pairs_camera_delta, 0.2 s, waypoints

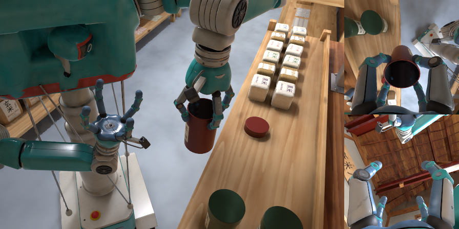R -120 -25 536, 27 -66 -70, -60 -68 42, 106, tips 0 -60 123, 60 0 123, 0 60 123, -60 0 123. L 65 -4 535, -3 74 67, -94 21 -27, 61, tips 0 38 123, 36 0 123, 0 -37 123, -37 0 123. Camera 599, 3 -73 -68

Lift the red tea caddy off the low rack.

R: position x=-28 y=+0 z=+19 rotation rx=-1.8 ry=+5.5 rz=-6.0 grip=-1 thumb thumb_x=+0 thumb_y=+1 thumb_z=+0 index index_x=+0 index_y=+0 index_z=+0 middle middle_x=+0 middle_y=+0 middle_z=+0 ring ring_x=+0 ring_y=+0 ring_z=+0 | L: position x=-40 y=-30 z=-17 rotation rx=+0.5 ry=+0.1 rz=+0.1 grip=-14 thumb thumb_x=+0 thumb_y=-26 thumb_z=-9 index index_x=-37 index_y=-2 index_z=-17 middle middle_x=+0 middle_y=+37 middle_z=-18 ring ring_x=+37 ring_y=-2 ring_z=-16
